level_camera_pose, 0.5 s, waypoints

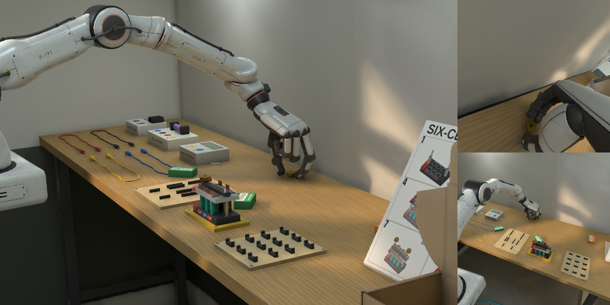R 149 546 2004, 1 100 0, 86 0 -52, 34, tips 21 39 177, 34 94 178, 9 94 178, -14 57 94, -31 56 85. Camera 567, -1 24 97, 100 3 0
R537636751501600500586500448034t500500500i500500500m500500500r500500500l500500500

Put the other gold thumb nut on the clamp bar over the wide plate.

R537636751501600500586500448023t500509499i499495500m500496500r500500497l501500498
